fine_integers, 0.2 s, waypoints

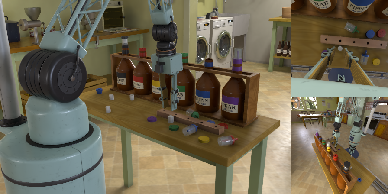R 659 92 93, 9 0 -100, -5 -100 0, 38. Camera -403 -779 586, 68 66 -32, 69 -73 -3
65871,9242,9311,-31366,740,-1376,3839

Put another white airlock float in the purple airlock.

65390,8917,7411,-31366,876,-1376,3839
